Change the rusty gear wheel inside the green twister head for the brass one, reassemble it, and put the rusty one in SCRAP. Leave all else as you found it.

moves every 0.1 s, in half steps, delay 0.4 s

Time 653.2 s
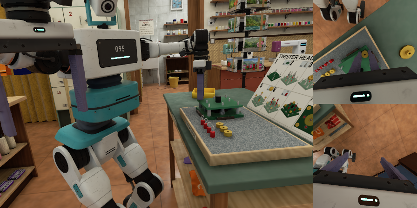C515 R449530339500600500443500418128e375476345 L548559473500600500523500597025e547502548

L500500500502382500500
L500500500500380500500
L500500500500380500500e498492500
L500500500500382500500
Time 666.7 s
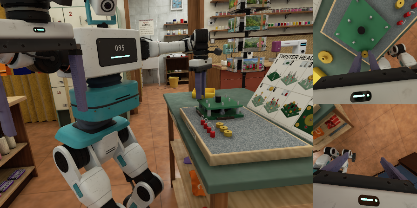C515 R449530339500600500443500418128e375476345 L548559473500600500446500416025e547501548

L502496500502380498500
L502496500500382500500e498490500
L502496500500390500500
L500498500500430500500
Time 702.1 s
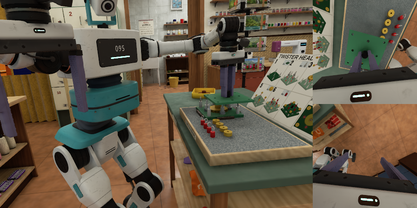C515 R449530339500600500443500418128e375476345 L569551450501600499411500454023e556501522

hold
L500498500
L500502500
L500506500
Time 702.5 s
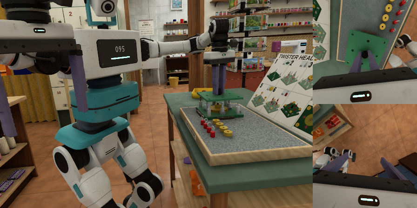C515 R449530339500600500443500418128e375477345 L564551459500600500411500454023e554501532

L500516500
L500520500
L500516500
L500508500
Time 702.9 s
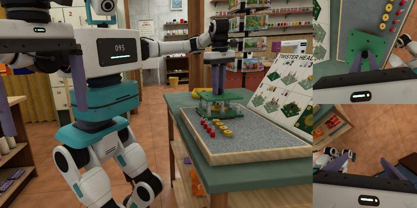C515 R449530339500600500443500418128e375476345 L564552460500600500411500454023e554501532

hold
hold
hold
L500504500
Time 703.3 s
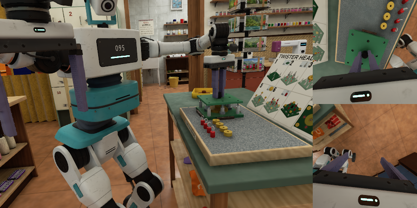C515 R449530339500600500443500418128e375476345 L564556460500600500411500454023e554503533

L500512500
L498516502
L498514500
L500508500
hold
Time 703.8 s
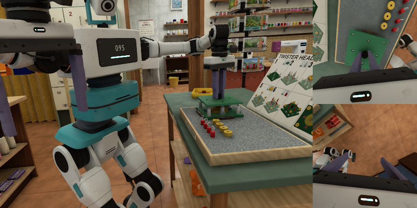C515 R449530339500600500443500418128e375476345 L564557460500600500411500454023e554503533

hold
L500502500500500500521
hold
hold
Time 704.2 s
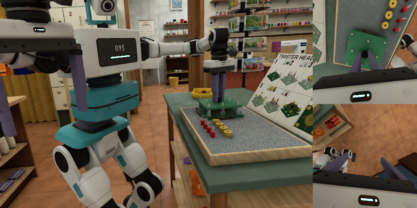C515 R449530339500600500443500418128e375476345 L564560460500600500411500454023e553504533

hold
hold
hold
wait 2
L500484500
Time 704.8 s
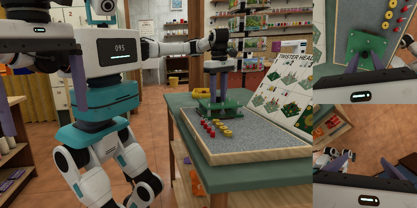C515 R449530339500600500443500418128e375476345 L564560460500600500411500454044e553504533

L498466498500502500497
L493456477500516500500
L485458453502534500500
Re500500502 L476476428502548500500e519482428
L469498411500554500500
L466508402498536500500
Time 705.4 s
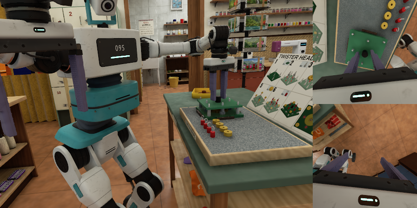C515 R449530339500600500443500418128e375476345 L564556459500600500411500455044e554503533

L468516404498514500500
L477544426
L485568451
L491564478
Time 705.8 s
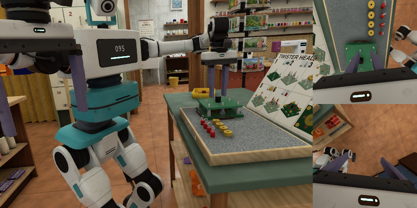C515 R449530339500600500443500418128e375476345 L559551445500600500401500486041e557500518

L497544493
L500524500
hold
hold
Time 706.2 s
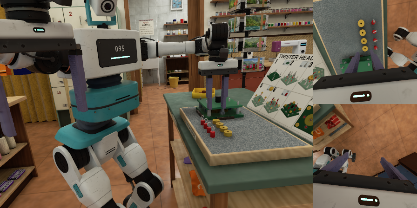C515 R449530339500600500443500418128e375476345 L554558430500600501400500492041e557504503

hold
L500512498
L500526498
L500530500
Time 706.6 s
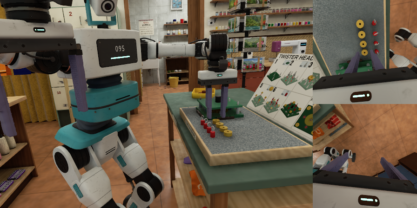C515 R449530339500600500443500418128e375476345 L553566428500600500400500492041e557507503

L500524502
L500514500
hold
L500500500
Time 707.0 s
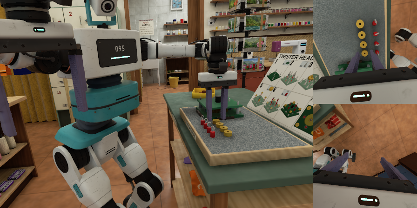C515 R449530339500600500443500418128e375476345 L553569428500600500400500492041e557508503

L500500502502500500460
hold
hold
hold
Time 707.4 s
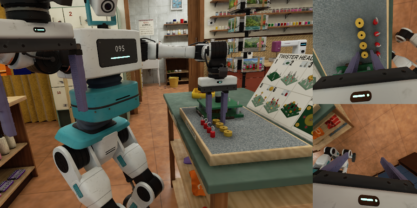C515 R449530339500600500443500418128e375476345 L553572428500600500400500492041e557509503

hold
hold
hold
hold
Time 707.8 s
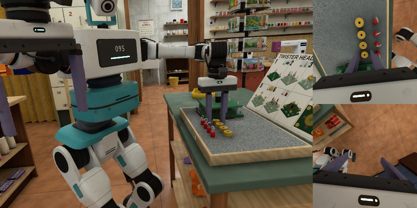C515 R449530339500600500443500418128e375476345 L553572428500600501400500492033e557509502

L500484498
L500464500
L500436502
L499416506500498500500
L499422518500486500500
L497442534500470500500
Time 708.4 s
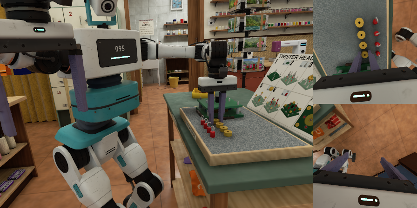C515 R449530339500600500443500418128e375476345 L553571428500600501400500492025e557509502

L496466540500440500500
L494482542500410500500
L494494552502396500500e497488546
L493498560502394500500
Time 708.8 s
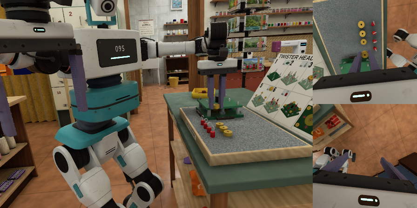C515 R449530339500600500443500418128e375476345 L553556430500600500401500487025e558502503

L493498564500392500500
L492498566500392502500
L492500566500394502500
L491500563502394500500
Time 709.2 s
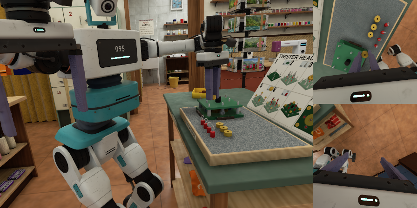C515 R449530339500600500443500418128e375476345 L552551439501600500425500433025e557499513

L491500563502394500500
L493500564502394500500
L493500562502394502500e475496561
L494502556500400502500e472492554
